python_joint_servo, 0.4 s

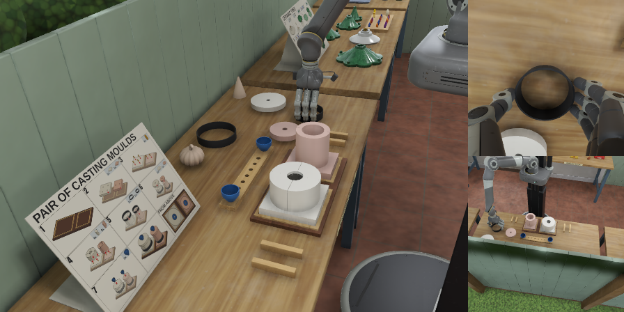R joints 39 71 24 90 -58 35 -101, 585 -202 854, 0 0 -100, -27 96 0, 110, tips 0 -70 177, 30 60 178, 0 63 178, -30 61 178. Torso joints 980. Base. Camera -64 1173 1619, 51 -67 -54, -82 -57 -7
arm.servo_j([0.682, 1.239, 0.413, 1.564, -1.008, 0.609, -1.761])
arm.gripper.move(0.110)
arm.move_thumb(0.000, -0.070, 0.177)
arm.move_index(0.030, 0.060, 0.178)
arm.move_middle(0.000, 0.063, 0.178)
arm.move_ring(-0.030, 0.061, 0.178)
torso.move(0.980)
base.move(0.000, 0.000, 0.000)

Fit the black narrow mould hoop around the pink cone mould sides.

arm.servo_j([0.683, 1.240, 0.414, 1.563, -1.007, 0.610, -1.763])
arm.gripper.move(0.092)
arm.move_thumb(0.000, -0.056, 0.176)
arm.move_index(0.030, 0.051, 0.178)
arm.move_middle(0.000, 0.049, 0.178)
arm.move_ring(-0.030, 0.052, 0.178)
